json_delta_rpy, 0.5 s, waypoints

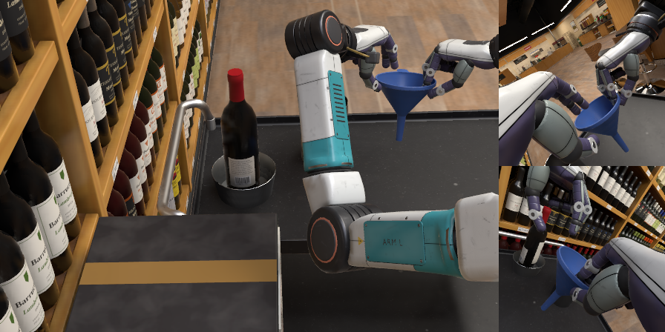R 609 195 192, 6 45 -89, 61 69 39, 0, tips 15 40 122, 23 54 121, 7 54 123, -8 29 64, -17 31 56. L 586 289 242, 20 -35 -92, -80 49 -36, 40, tips 15 -20 122, 24 -75 123, 6 -75 123, -9 -31 78, -19 -32 71. Camera -493 470 876, 79 5 -61, 3 -100 -5

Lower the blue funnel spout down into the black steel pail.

{"right": {"position": {"x": 0.0, "y": -0.1, "z": 0.1}, "rotation": {"roll": 0.1, "pitch": 0.0, "yaw": 0.0}, "thumb": {"thumb_x": 3.0, "thumb_y": 31.4, "thumb_z": -18.1}, "index": {"index_x": -2.6, "index_y": -11.7, "index_z": -4.6}, "middle": {"middle_x": -2.2, "middle_y": -16.4, "middle_z": -8.8}, "ring": {"ring_x": -0.2, "ring_y": 0.3, "ring_z": -1.3}, "little": {"little_x": 0.5, "little_y": 0.0, "little_z": 0.7}}, "left": {"position": {"x": 10.0, "y": -12.9, "z": -24.2}, "rotation": {"roll": 4.2, "pitch": -0.9, "yaw": -0.7}, "grip": 0.30, "thumb": {"thumb_x": 0.1, "thumb_y": -7.1, "thumb_z": 0.0}, "index": {"index_x": 0.0, "index_y": 6.1, "index_z": 0.0}, "middle": {"middle_x": 0.0, "middle_y": 7.5, "middle_z": 0.0}, "ring": {"ring_x": 0.3, "ring_y": 0.5, "ring_z": -1.0}, "little": {"little_x": 0.5, "little_y": -0.1, "little_z": 0.3}}}
